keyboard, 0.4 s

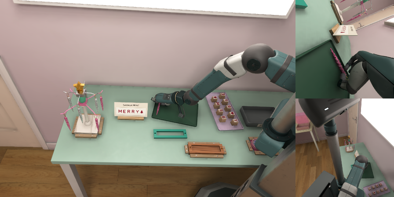R 118 864 796, -9 88 47, -96 -21 20, 6, tips 18 32 107, 18 63 108, 7 43 74. Base. Camera 872, 4 72 69, 100 -6 0

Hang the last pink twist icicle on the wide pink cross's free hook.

> f1 x6 thumb 0 5 0 index 1 -5 0
